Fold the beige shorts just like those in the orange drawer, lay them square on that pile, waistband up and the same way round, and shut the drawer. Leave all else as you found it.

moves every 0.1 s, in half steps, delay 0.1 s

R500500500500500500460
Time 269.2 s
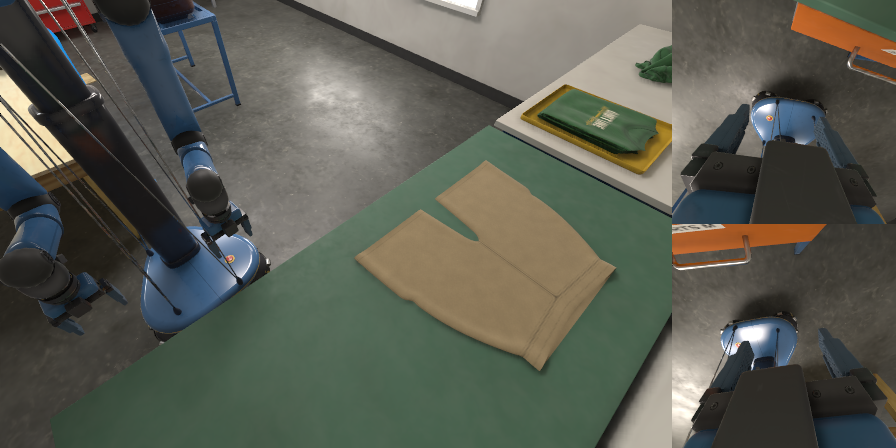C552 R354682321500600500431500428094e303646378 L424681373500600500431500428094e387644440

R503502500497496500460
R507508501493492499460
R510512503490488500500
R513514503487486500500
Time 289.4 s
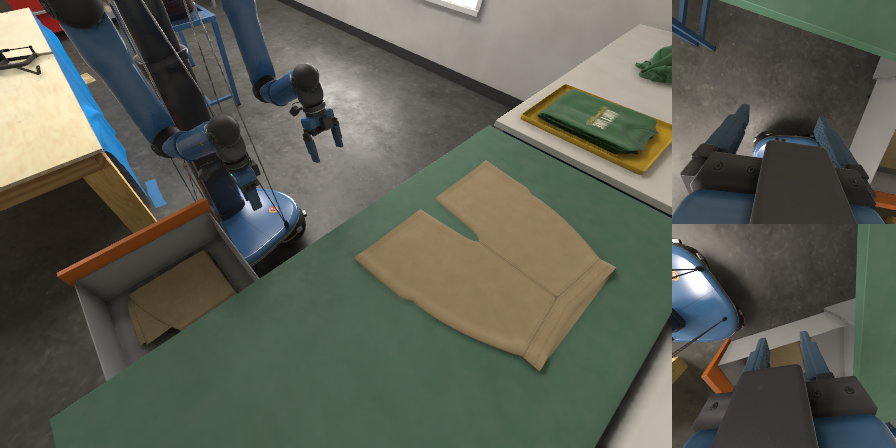C552 R446667403510599490558486419045e377644445 L499661450524594476430500428094e441643520

B533555509
B531552509
B529548508
B527544508
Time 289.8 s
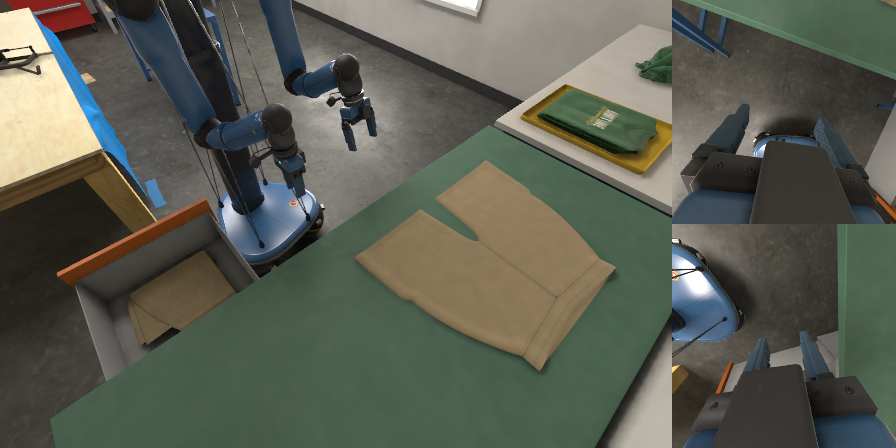C552 R474667414510599491560486421045e405644454 L526661463525594477432500426094e467643531

B524540507
B522535506
B519530505
B515524504
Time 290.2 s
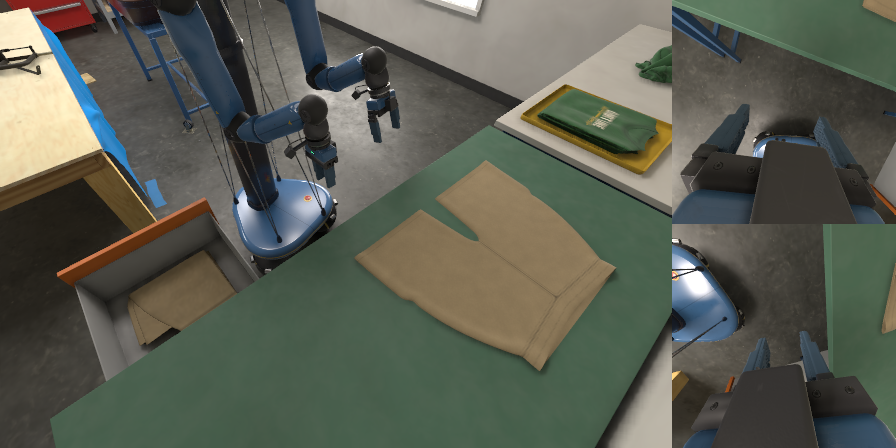C552 R494667423510599491561486422045e423644461 L545661473525594477434500425094e484643540

B511518503
B507512503
B504506502
hold
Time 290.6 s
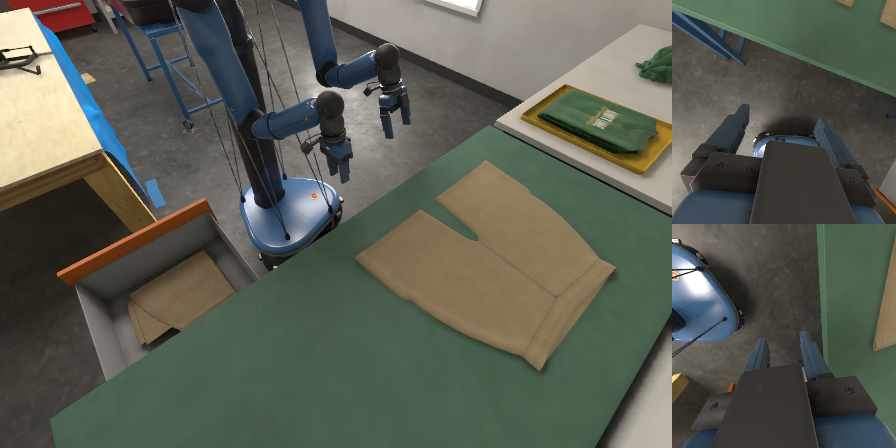C552 R501667426510599491562486423045e430644464 L552661476526594478434500424094e490643543

hold
hold
hold
hold
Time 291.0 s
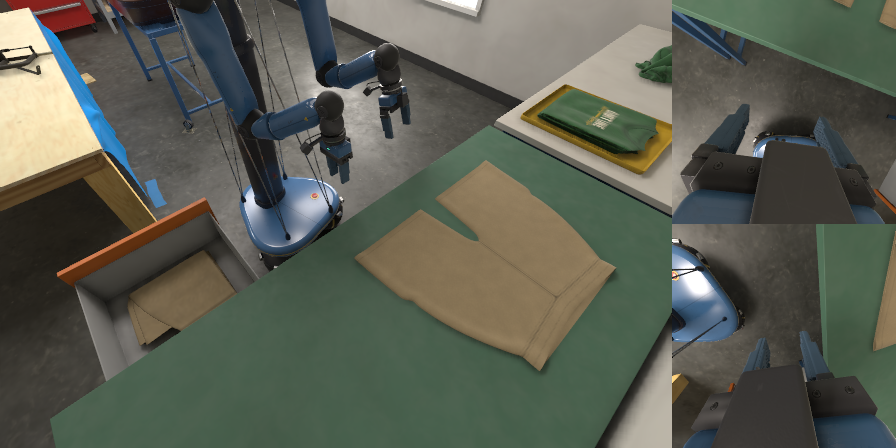C552 R500667426511599491562486423045e430644464 L551660476526594478434500424094e490643543

hold
B502500500
B505500500
B508501501
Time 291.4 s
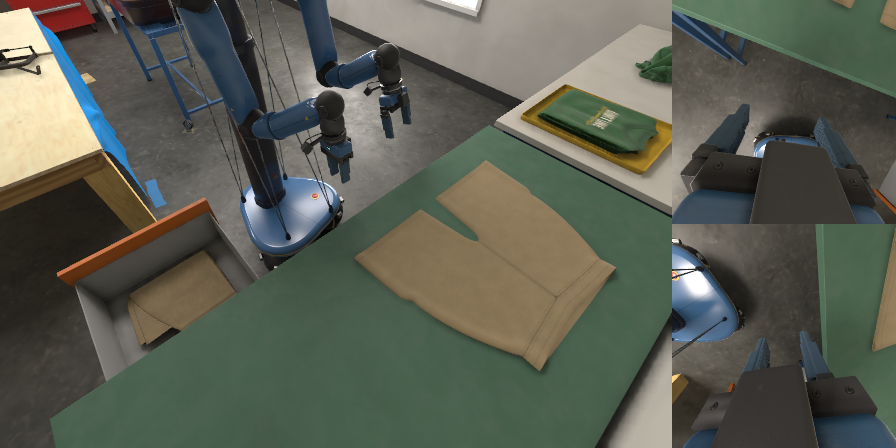C552 R501667426511599491562486423045e431644464 L552660476526594478435500424094e491643542

B511501502
B515501502
B518501502
B520502502
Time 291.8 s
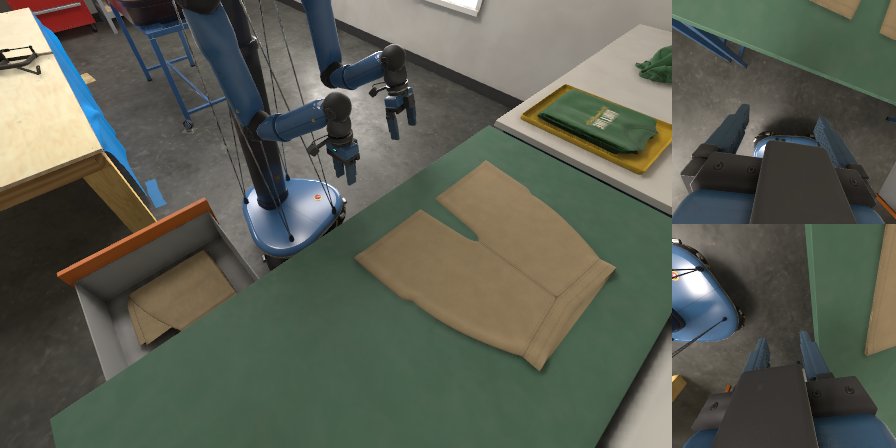C552 R507667423511599491562486423045e437644460 L558660473526594478435500424094e496643539

B523502503
B526502503
B528502503
B530503504
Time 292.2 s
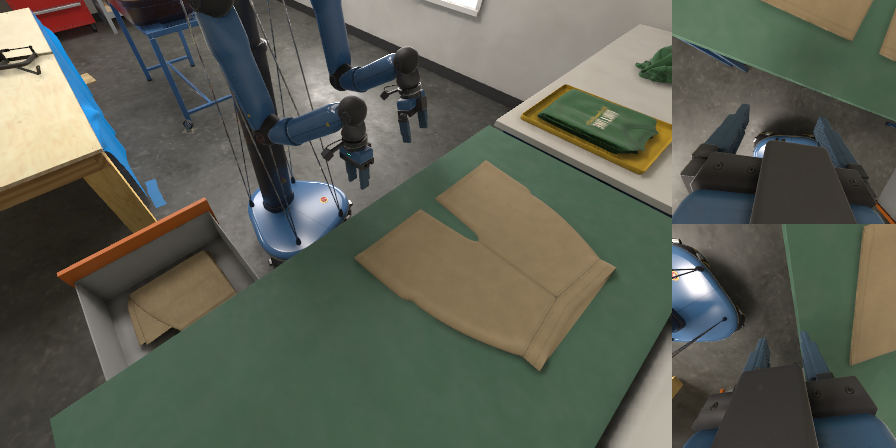C552 R518667418511599491563486424045e447644455 L568660469526594478436500423094e506643534

B532503504
B534503504
B535503504
B537503504
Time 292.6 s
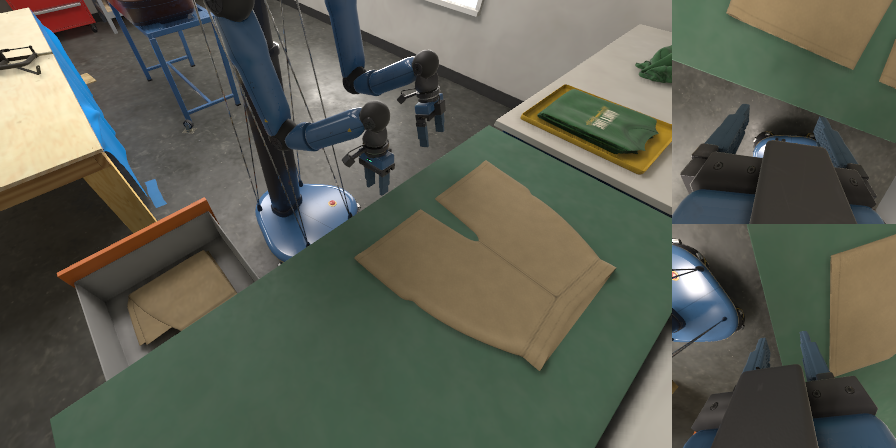C552 R533667411511599491564486424045e461644448 L582660463526594478437500423094e519643528

B538503504
B538504505
B539504505
B539503505
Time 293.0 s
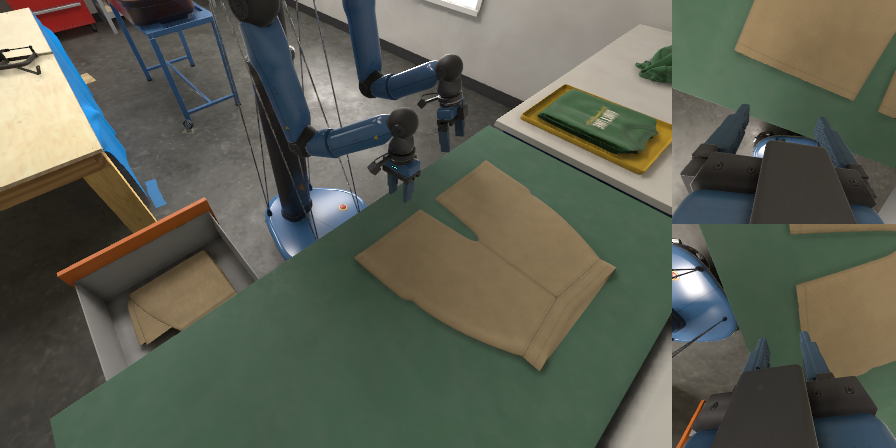C552 R549667404511599491565486425045e477644440 L598661457527594479438500422094e534643521

B539503505
B539504504
B539504504
B538503505
